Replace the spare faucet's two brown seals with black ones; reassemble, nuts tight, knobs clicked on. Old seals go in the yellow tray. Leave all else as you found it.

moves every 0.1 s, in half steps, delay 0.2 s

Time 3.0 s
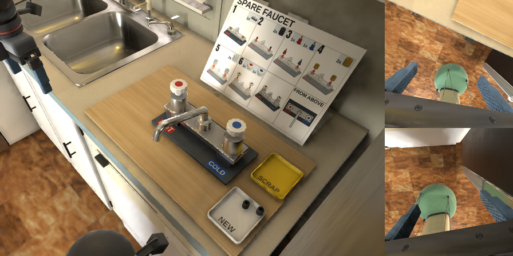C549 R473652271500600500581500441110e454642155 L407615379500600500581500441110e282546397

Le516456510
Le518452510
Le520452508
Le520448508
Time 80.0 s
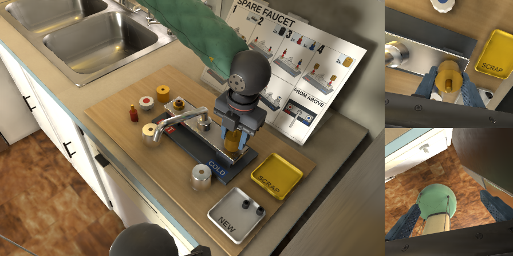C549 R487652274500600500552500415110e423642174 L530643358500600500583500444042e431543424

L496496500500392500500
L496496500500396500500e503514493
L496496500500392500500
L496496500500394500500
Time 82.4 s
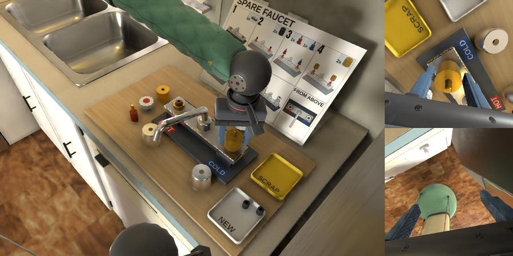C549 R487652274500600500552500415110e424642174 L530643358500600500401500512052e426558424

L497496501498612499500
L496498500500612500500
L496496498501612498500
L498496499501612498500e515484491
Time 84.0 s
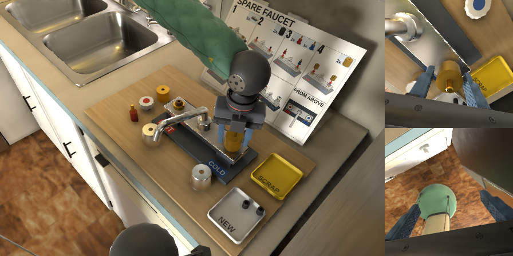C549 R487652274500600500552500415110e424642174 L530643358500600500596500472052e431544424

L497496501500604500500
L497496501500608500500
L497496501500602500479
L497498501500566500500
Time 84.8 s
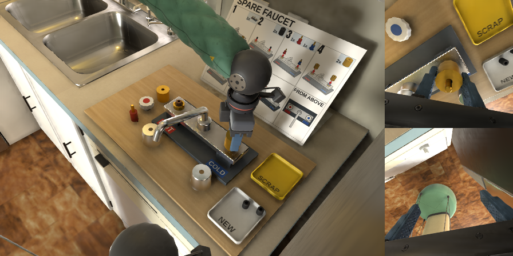C549 R487652274500600500552500415110e424642174 L530643358500600500499500400042e432541424

L496498500500454500500e508506490
L496498500500410500500
L496496500500396500500
L496496500500394500500
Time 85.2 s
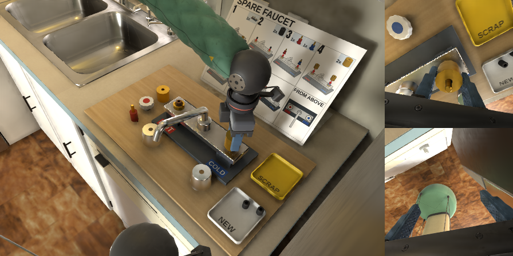C549 R487652274500600500552500415110e424642174 L530643358500600500522500402042e432541424

L496496500500392500500
L496496500500394500500
L496496500500396500500
L496496500498392499500e506514491
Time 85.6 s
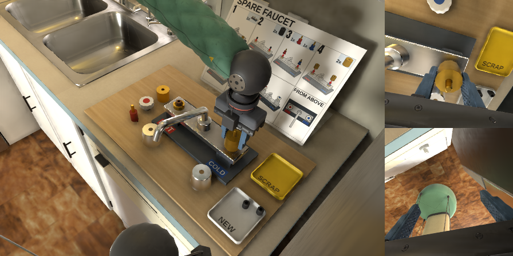C549 R487652274500600500552500415110e424643174 L530643358500600500580500440042e431543424

L496496500498392499500
L496496500500394500500
L496494500500394500500
L496494498498394499500
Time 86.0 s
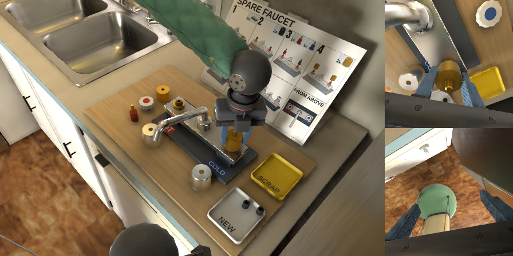C549 R487652274500600500552500415110e424642174 L530643358500600500599500515042e430544424

L496494500498394499500
L496494500500392500500
L496494500500390500500
L496494498500388500500
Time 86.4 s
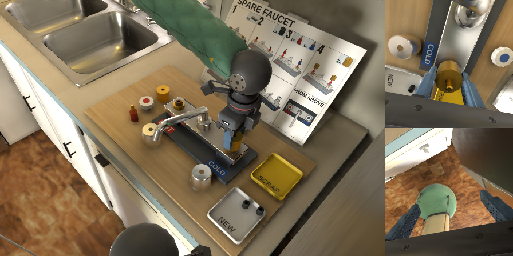C549 R487652274500600500552500415110e424642174 L530643358500600500557500582042e429548425

L496494500500388500500e504518491
L496492500501388498500
L496492500501388498500
L496492500500390500500
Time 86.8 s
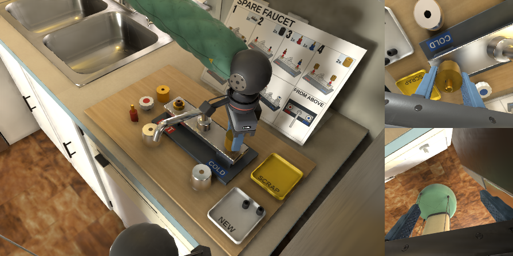C549 R487652274500600500552500415110e424642174 L530642358500600500478500597042e428551425

L496492500500390500500
L496492500500390500500e501516492
L496492500500388500500
L496492500500404500500
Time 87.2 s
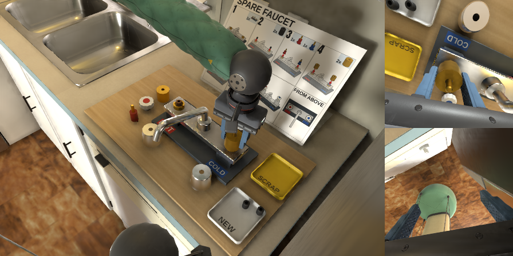C549 R487652274500600500552500415110e423642174 L530642358500600500408500540042e426556425

L497496501500450500500
L497496501
hold
hold
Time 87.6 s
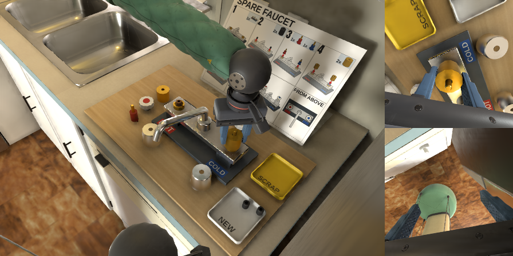C549 R486652274500600500552500415110e423642174 L530642358500600500401500486042e426558425

L498486499
L498470499501508498500
L496440500500546500500
L496416500500586500500
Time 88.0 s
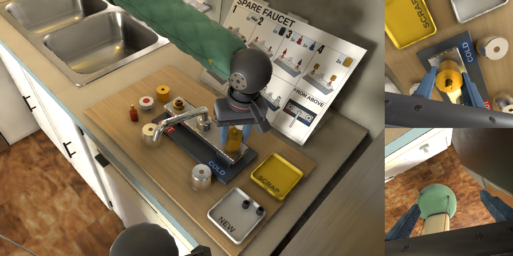C549 R487652274500600500552500415110e424642174 L530641358500600500401500486042e426557425

L496412498500604500500
L488432493500604500500
L469458475500606500500
L449480456500610500500e504480502
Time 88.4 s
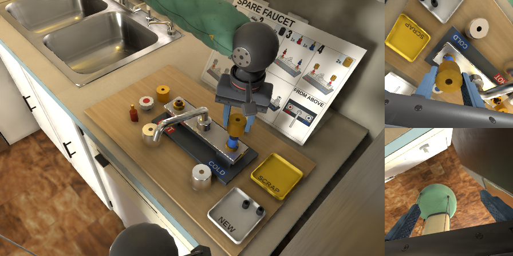C549 R487652274500600500552500415110e423642174 L530626358500600500408500539042e426548428

L432494440500606500500e501484503
L418494430499608502500
L415496429499606502500
L418498430500606500500
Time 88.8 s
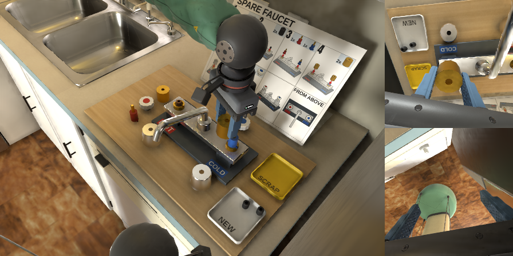C549 R487652274500600500552500415110e424642174 L520621349501600500466500594042e426541430

L430512439500606500500
L447530455499608502500
L469560475499610502500e513518484
L487584490500608500500e515526480
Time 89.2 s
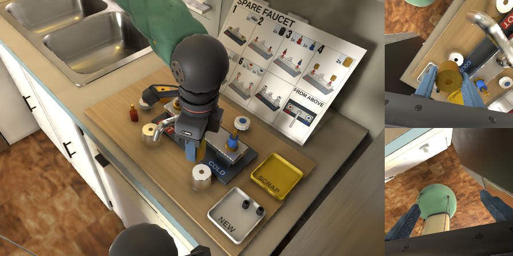C549 R487652274500600500552500415110e424642174 L503622334501600500543499590042e426540430

L494594498500606500500e515530478
L496598500500610500500e516530476
L497588501498608499500e516526476
L496572498498606499500
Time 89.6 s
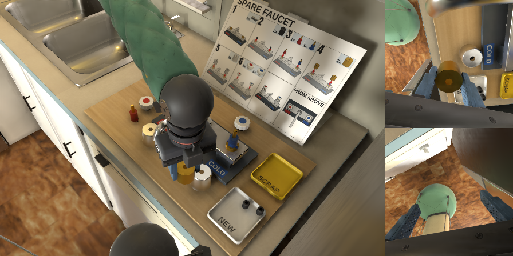C549 R487652274500600500552500415110e424642174 L499640330500600500595500530042e429544426

L497552501501606498500
L497538501501602498500
L497518501500562500500
L496508500500522500518
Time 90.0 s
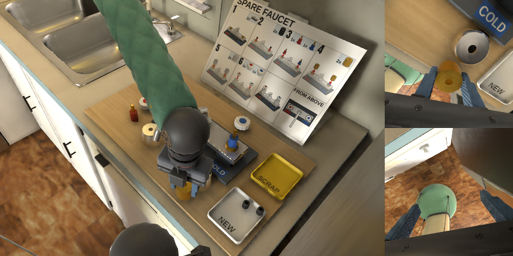C549 R487652274500600500552500415110e424642174 L499657330500600500587500450042e432547422

hold
hold
hold
hold
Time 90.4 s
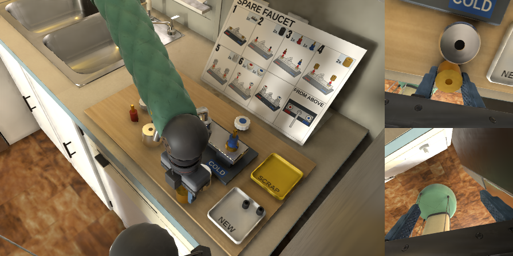C549 R487652274500600500552500415110e424642174 L499660330500600500570500428055e433547421

hold
L497486501
L497470501
L497440501
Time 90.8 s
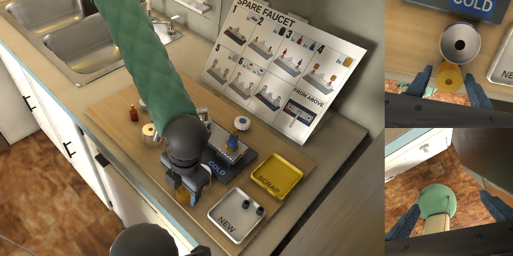C549 R487652274500600500552500415110e424642174 L499659330500600500570500428060e433547421

L497414501
L505408509e499444513
L520416519500500500480
L544446541
